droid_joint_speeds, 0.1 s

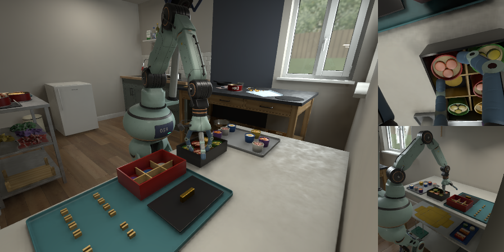R joints 15 31 111 0 25 -152, 446 -140 846, 8 -6 -100, -72 69 -10, 107, tips 0 -111 126, 31 19 148, -32 18 148. Torso joints 263. Base. Camera 882 -679 1194, -64 69 -33, 73 68 0

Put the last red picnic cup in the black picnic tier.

[0.00, 0.04, 0.00, 0.00, -0.03, 0.00, 0.36, 0.000, 0.000, 0.000, 0.000, 0.000, 0.000, 0.000, 0.000, 0.000, 0.000, 0.000, 0.000, 0.00]
